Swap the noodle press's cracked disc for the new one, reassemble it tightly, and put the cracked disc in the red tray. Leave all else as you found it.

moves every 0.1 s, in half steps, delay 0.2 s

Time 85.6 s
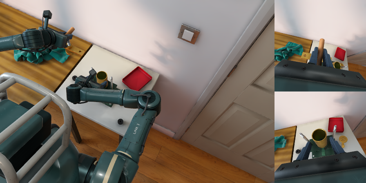C560 R475743404536562570589500454063e527694348 L442697428534563570590500457017e351681380

R510518520
R510516520
R508516518
R508514516
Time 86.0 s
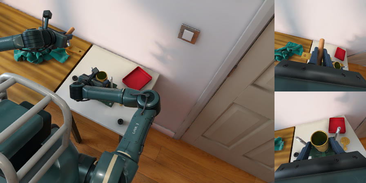C560 R477747409536562569589500454063e526694348 L442697428534563570590500457017e351681380

R504508508
R502502502
hold
R500500500500500500460
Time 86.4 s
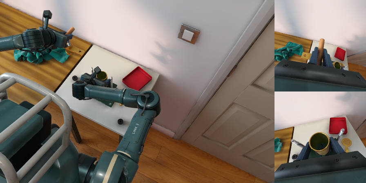C560 R479749411536563569589500454063e526695348 L442697428534563570590500457017e351681380

R500500500500500500460
R500500500500500500460
R500500498500500500490
R500494498500500500490
R498488500500500500490
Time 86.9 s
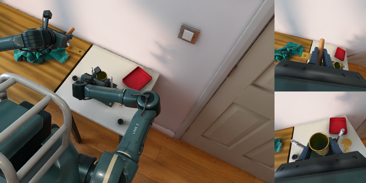C560 R479749411536563569589500454055e526695348 L442697428534563570590500457017e351681380

R498478500
R500470498
R500470498
R500472500
